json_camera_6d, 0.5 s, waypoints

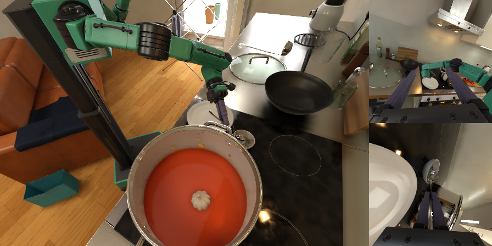R 153 0 645, 19 95 -25, 29 -30 -91, 7. L -156 -574 684, 70 59 -39, -65 32 -68, 80. Camera 575, -7 -64 -77
{"right": {"position": [0.153, 0.000, 0.645], "rotation": [0.939, -0.103, 0.329, 0.287, -0.296, -0.911], "gripper": 0.007}, "left": {"position": [-0.156, -0.574, 0.684], "rotation": [0.280, -0.737, -0.615, -0.654, 0.323, -0.684], "gripper": 0.080}}

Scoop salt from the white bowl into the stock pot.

{"right": {"position": [0.176, -0.018, 0.655], "rotation": [0.937, -0.106, 0.332, 0.290, -0.294, -0.911], "gripper": 0.000}, "left": {"position": [-0.155, -0.574, 0.685], "rotation": [0.280, -0.737, -0.615, -0.654, 0.323, -0.684], "gripper": 0.080}}
